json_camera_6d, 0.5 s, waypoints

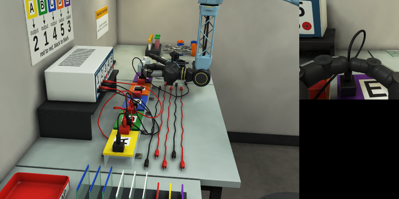R -34 -146 1449, -98 -14 16, 21 -38 90, 0, tips 0 -13 157, 30 126 156, 0 9 159, -30 126 156. Base. Camera 550, 2 -92 -39
{"arm": {"position": [-0.034, -0.146, 1.449], "rotation": [0.065, -0.912, -0.405, 0.207, -0.384, 0.900], "gripper": 0.000, "thumb": [0.000, -0.013, 0.157], "index": [0.030, 0.126, 0.156], "middle": [0.000, 0.009, 0.159], "ring": [-0.030, 0.126, 0.156]}, "base": [0.000, 0.000, 0.000]}

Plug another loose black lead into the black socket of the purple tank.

{"arm": {"position": [-0.034, -0.145, 1.449], "rotation": [0.060, -0.913, -0.403, 0.208, -0.384, 0.900], "gripper": 0.019, "thumb": [0.000, -0.022, 0.158], "index": [0.030, 0.125, 0.157], "middle": [0.000, 0.019, 0.160], "ring": [-0.030, 0.125, 0.157]}, "base": [0.000, 0.000, 0.000]}
